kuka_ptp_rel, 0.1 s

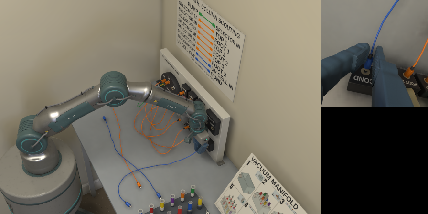R joints 30 53 69 3 52 -24, 653 -349 83, 11 -1 -99, 13 99 0, 11. Torso joints 161. Base. Camera -201 -1169 1451, 44 58 -69, 79 -61 0

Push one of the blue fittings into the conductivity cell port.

PTP_REL {A1 0.02, A2 0.26, A3 -0.58, A4 -0.01, A5 0.33, A6 0.00}
GRIP(1.3)
